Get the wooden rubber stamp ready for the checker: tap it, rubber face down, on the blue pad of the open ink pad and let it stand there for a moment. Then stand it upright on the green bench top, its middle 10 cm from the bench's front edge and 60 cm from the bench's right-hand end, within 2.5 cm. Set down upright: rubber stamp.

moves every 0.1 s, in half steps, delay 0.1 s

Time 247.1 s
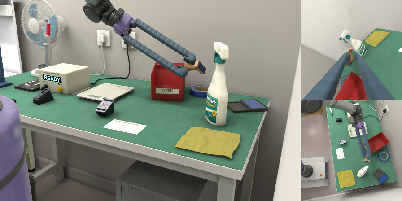C520 R538559516582548470444576468028e440435469

R521492514532520493500
R521492514532520493500
R522494516531520494500
R522494516531520494500
R522494516532520493500
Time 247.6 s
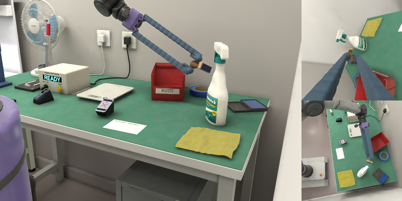C520 R543559520579552468445583499028e445436469

R524496515532520493500
R523498513531520494500
R524498512530520492500
R523498510530522492500
R526496510530522492500
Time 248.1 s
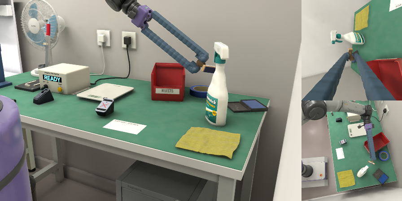C520 R549559524576556468453582533028e450439469

R527496509530522492500
R525496509530522492500
R523496507530522492500
R526498505530524492500
R528498504530524492500
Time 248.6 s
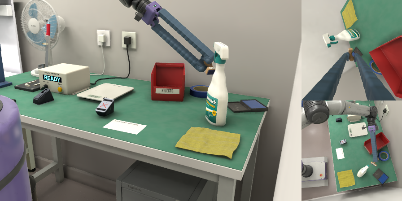C520 R557559527572561467471570566028e457443469

R528498506530524492500
R528498504530524492500
R528498501528524494500
R528498501527524492500
R528496501527526492500
